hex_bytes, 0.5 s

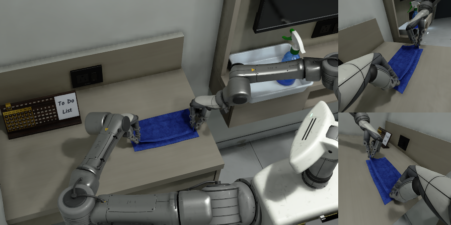R 173 1574 1114, -18 94 -29, -85 0 53, 0, tips 18 45 134, 18 58 136, 7 48 68, -11 47 60. L -40 1572 1043, 32 94 -13, -37 0 -93, 0, tips 17 -44 135, 18 -56 136, 7 -49 68, -11 -46 60. Camera 1613, 4 80 60, 100 -5 0

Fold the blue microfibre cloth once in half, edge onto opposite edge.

8AB7EF643800800800FF98008008008008008008008008008008008008757CF62E800800800FFA800800800800800800800800800800800800
